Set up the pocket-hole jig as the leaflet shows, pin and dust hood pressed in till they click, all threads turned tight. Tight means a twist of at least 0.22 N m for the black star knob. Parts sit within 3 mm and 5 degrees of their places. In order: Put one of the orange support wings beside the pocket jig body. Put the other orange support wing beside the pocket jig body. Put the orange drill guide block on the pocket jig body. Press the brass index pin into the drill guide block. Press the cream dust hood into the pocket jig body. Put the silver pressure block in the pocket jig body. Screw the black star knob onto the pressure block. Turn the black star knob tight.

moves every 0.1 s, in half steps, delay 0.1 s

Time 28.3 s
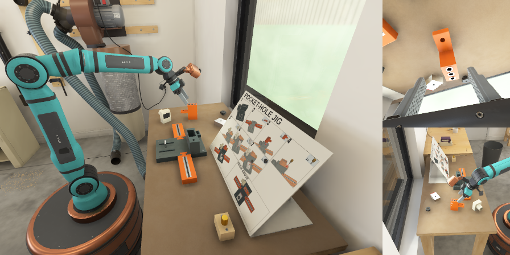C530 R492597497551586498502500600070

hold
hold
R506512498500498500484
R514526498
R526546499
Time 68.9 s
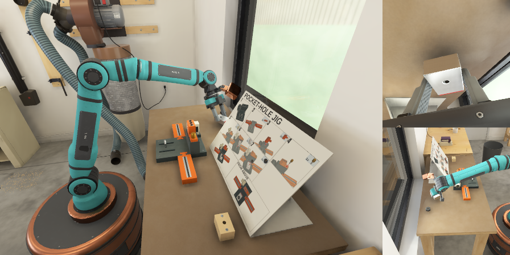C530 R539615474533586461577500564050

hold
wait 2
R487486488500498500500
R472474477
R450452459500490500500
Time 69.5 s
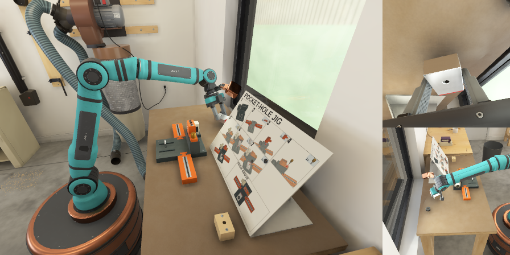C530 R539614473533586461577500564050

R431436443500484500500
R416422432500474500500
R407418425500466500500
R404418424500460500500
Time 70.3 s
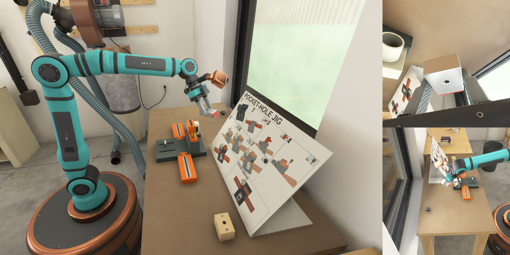C530 R515594453543586473553500585050

R396432418500458500500
R395438417499458498500
R391444415499458498500
R388456415499458498500
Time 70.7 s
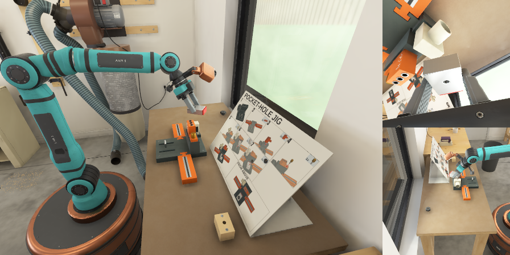C530 R499584441548586484533500595050

R386468413500456500500
R386492413500456500500
R390516418500458500500
R403552426500458500500
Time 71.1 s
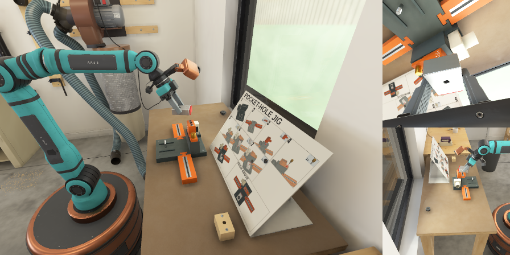C530 R482580428551586495510500600050

R419582441500460500500
R442602458500466500500
R461608473500474500500
R477592486499484498500
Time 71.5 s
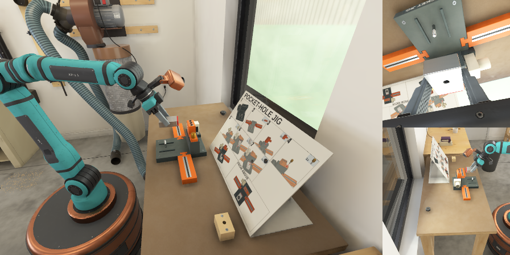C530 R470593419551586506489499599050

R486572493
R492542497
R496520498500498500500
hold
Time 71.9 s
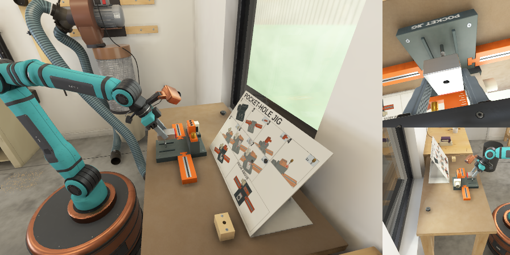C530 R469603417551586508484500599050

hold
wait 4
R497496503
hold
hold
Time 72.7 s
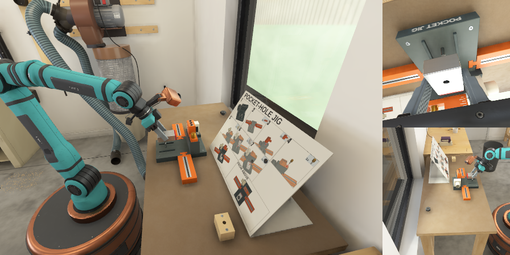C530 R468605417551586509484500599050

hold
hold
R497500500
R497504500
R497510500
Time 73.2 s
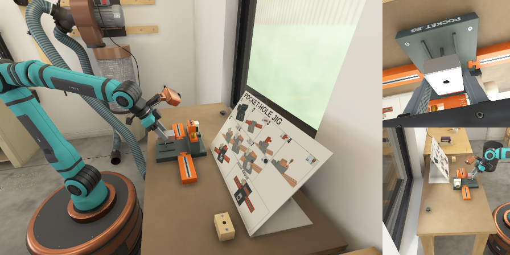C530 R468605417551586509484500599050

R497512500
R497512500
R498510501
R498506501
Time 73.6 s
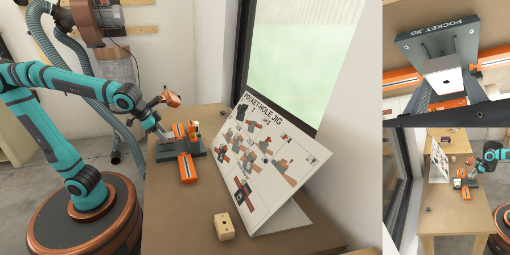C530 R468607417551586509484500599050

hold
R497500500
hold
hold
hold
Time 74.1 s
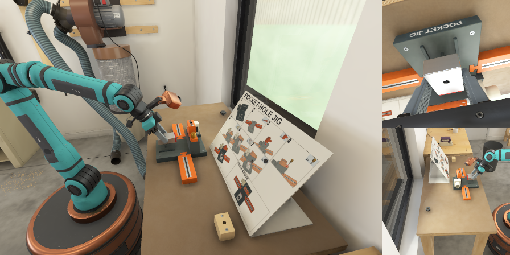C530 R468608417551586509484500599050

R499506498
R499518498
R500530500
R498536501
R498536501
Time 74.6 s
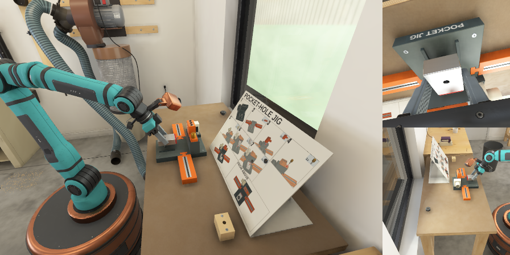C530 R468610417551586509484500599050

R497534500
R497524500
hold
hold
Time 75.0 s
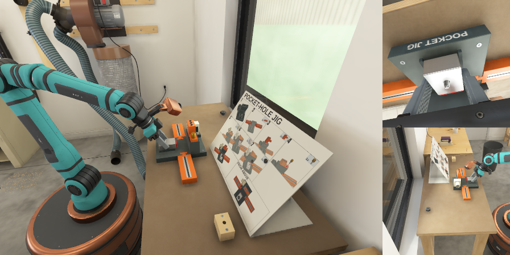C530 R468616417551586509484500599050

hold
hold
R498500501500500500514
hold
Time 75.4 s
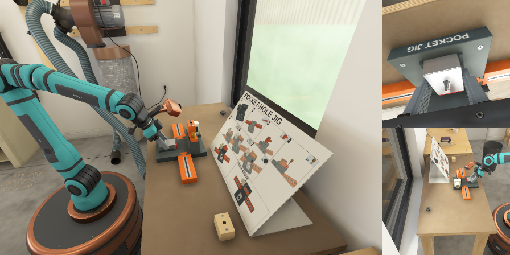C530 R468617417551586509484500599060

hold
hold
R493488498
R485474498
R476448500500498500500
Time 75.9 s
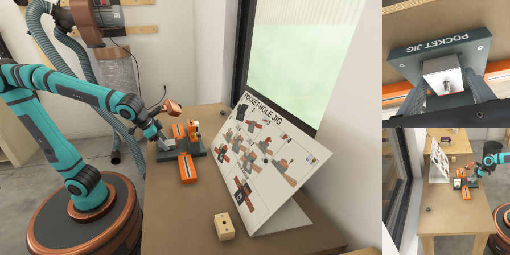C530 R468617417551586509484500599064

R471422510498494501500
R484408527500486503500
R507408550500476506500
R535422570498466507500
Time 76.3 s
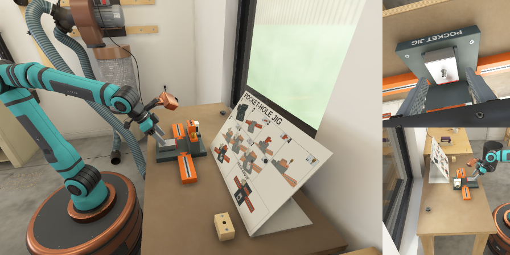C530 R465608418550586509481500598064

R557438586498458510500
R571456592498452510500
R579468596498450510500
R583478595497450508500
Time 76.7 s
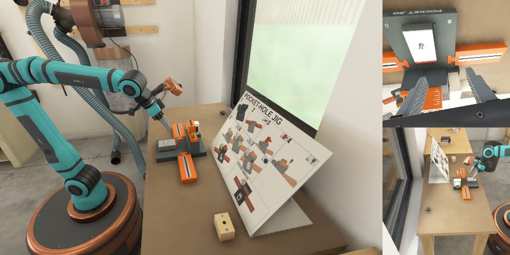C530 R472597430543588517463500593064

R586484595495448510500
R588488593494448508500
R589492592494448508500
R591494591495448507500
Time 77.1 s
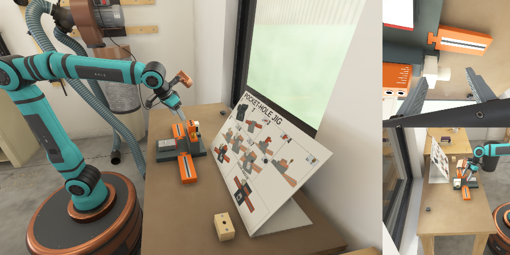C530 R486594446532591525437500577064

R589498589495448507500
R591500588492450507500
R589502586492450507500
R589502586491450505500
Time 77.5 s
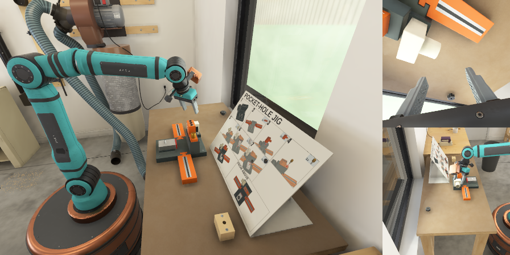C530 R500594459521593529418500557064

R589504586491448505500
R589506586493448504500
R589510586493448504500
R589512586491450502500
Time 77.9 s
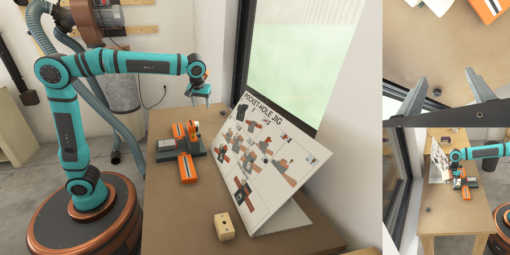C530 R514595472510595528406500533064

R588516585491450502500
R588520585490450501500
R587524583490450501500
R584530583490450501500
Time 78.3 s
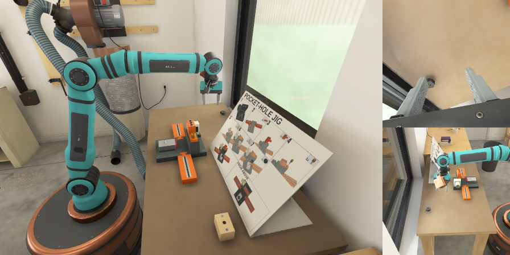C530 R528597485502597525400500507064

R583538582490450498500
R579552580490452498500
R572568578493458498500
R557576567494468500500
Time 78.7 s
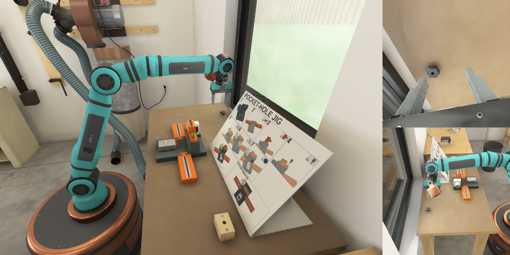C530 R541604498496598519402500481064

R538574549497480500500
R519558528
hold
hold
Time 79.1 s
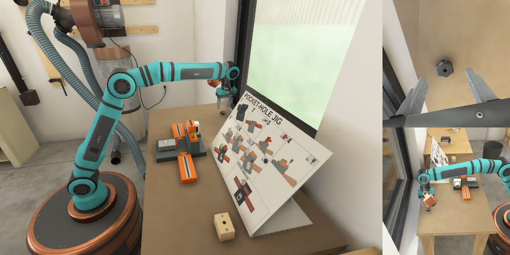C530 R547615506494598516405499469064

R497502500
hold
hold
hold
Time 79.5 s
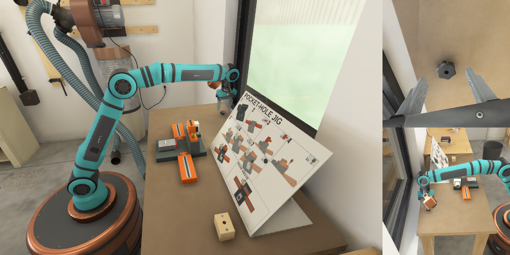C530 R547616507494598517405500469064

hold
hold
R499496496
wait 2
R497512500500500500496
R496528501
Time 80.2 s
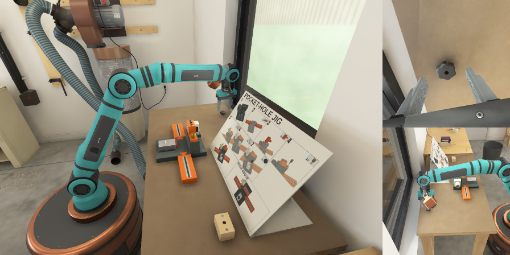C530 R547616506494598517405500469060

R495538504
R495538504
R497526503
hold
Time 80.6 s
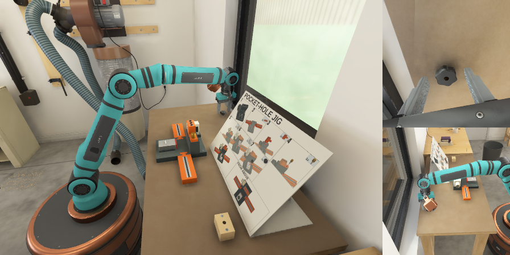C530 R547622507494598516405499469060

R497504500
hold
hold
hold
R499496498502500499460
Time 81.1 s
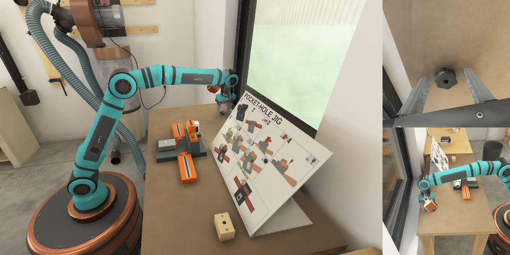C530 R547623507494598516405499469060

R499496498502500499460
R499496498500500500460
R497496497500500500465
R499494498
R499482498
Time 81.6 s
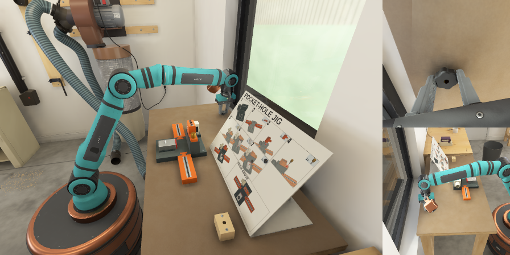C530 R547623507494598517405500469035

R499466498
R499454498
R497450497
R497460497
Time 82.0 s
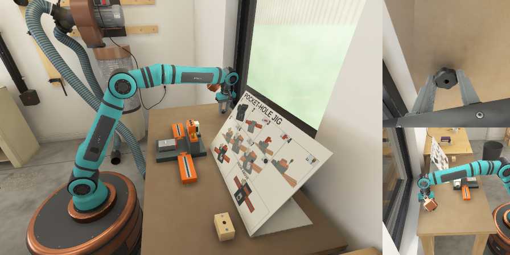C530 R547620507494598517405500469035

hold
hold
hold
hold
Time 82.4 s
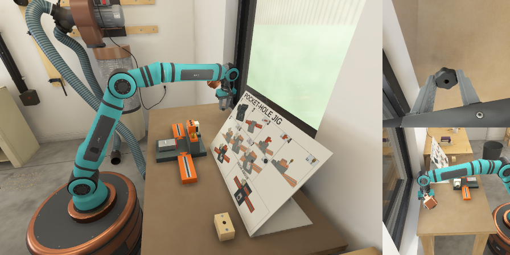C530 R547615507494598517405500469035

R491482492
R480466480500498500500
R459450456500494500500
R439444431500488500500
R421446410500480500500
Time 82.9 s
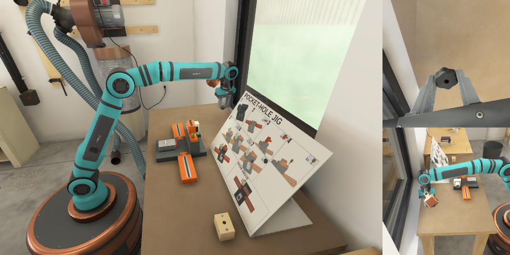C530 R544611504494598517405500468035

R407450398500474500500
R402456392500470500500
R399462389500470500500
R399464389500468500500
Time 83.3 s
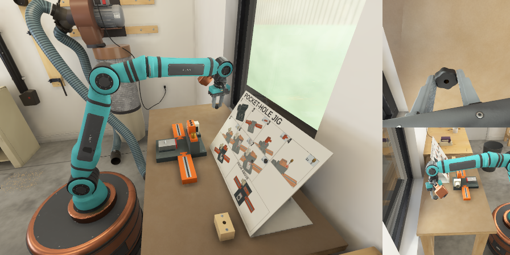C530 R532605491493598516409500458035

R399466389498468501500
R399466389498468501500
R398466387498468501500
R398468387498468501500
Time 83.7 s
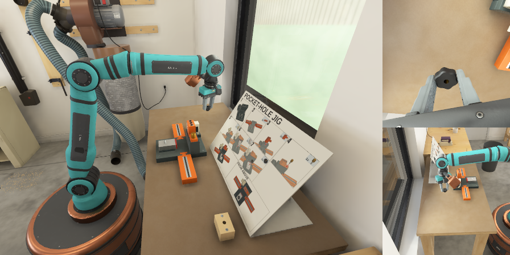C530 R516599472490598515419501441035

R398468387500468500500
R398470387498468501500
R398472387498468501500
R398476387498468501500
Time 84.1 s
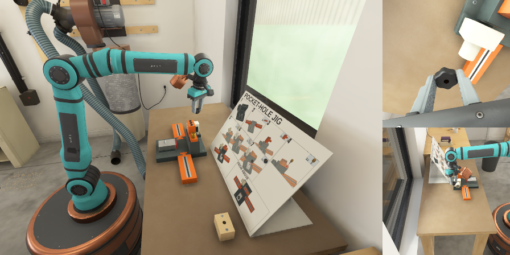C530 R500595455488598513430501428035

R398480387498468501500
R397486386498468501500
R398492387498468501500
R398506387498468501500
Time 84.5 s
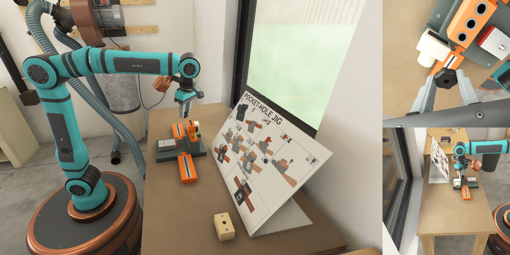C530 R485592438486598511444501417035

R401522390498470501500
R414544405498474501500
R431560422497480500500
R454564447
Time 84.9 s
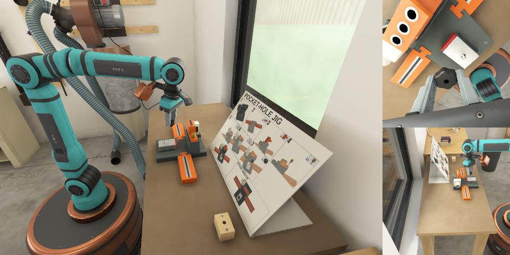C530 R471596422484598509457501410035

R474556470
R487538488
hold
hold
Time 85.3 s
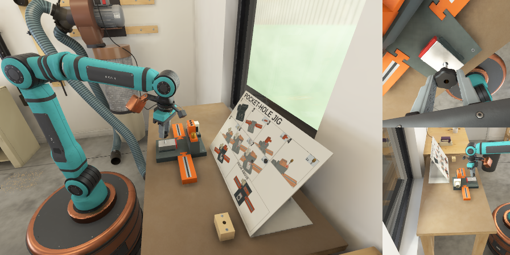C530 R466604417484598507461500408035

R497500500
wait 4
R500498503
hold
hold
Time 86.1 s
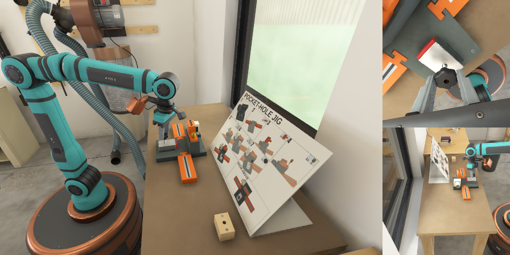C530 R466605417484598507461500408035

hold
hold
R497504500
R497508500
R497512500
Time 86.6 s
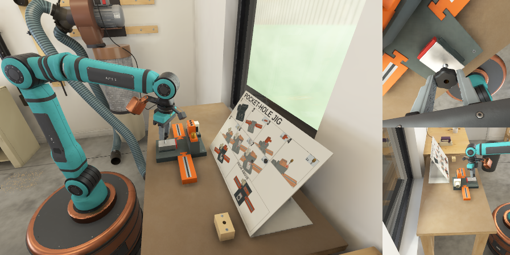C530 R466606417484598507461500408035

R498514501
R498514501
R498514501
R497514500
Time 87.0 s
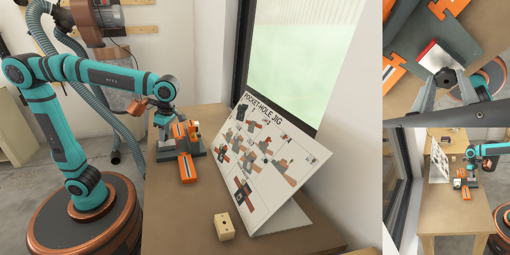C530 R466608417484598507461500408035

R497514500
hold
hold
hold
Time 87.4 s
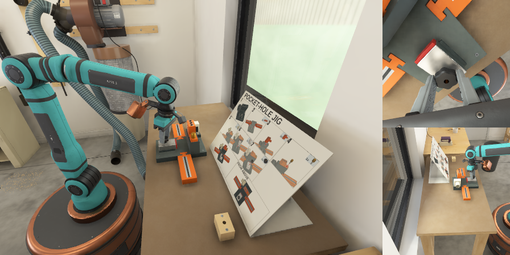C530 R466610417484598507461500408035

R500502500500542500500
R500502500500584500500
R500502500500624500500
R500502500500638500500
R500502500500644500500
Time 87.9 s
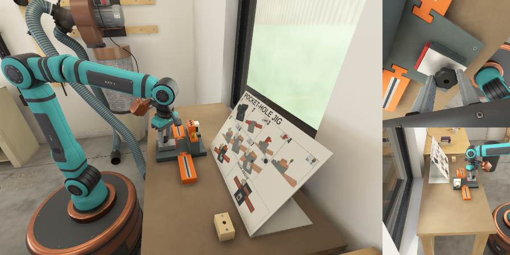C530 R466610417488598513427500431035

R500502500500646500500
R500502500500646500500
R500502500502646499500
R500502500502646499500
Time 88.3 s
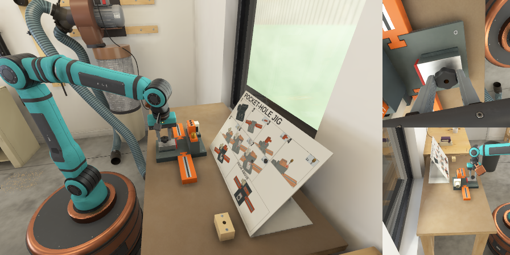C530 R466610417500598518400500501035

R500502500502646499500
R500500500500646500500
R499500498502642499500
R499500498502640499500
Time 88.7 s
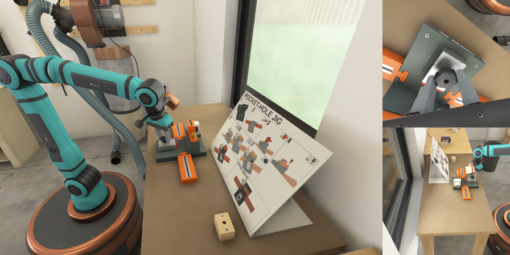C530 R467610417512598512429500570035

R499500498502636499500
R499500498500634500500
R499500498500634500500
R499500498500632500500
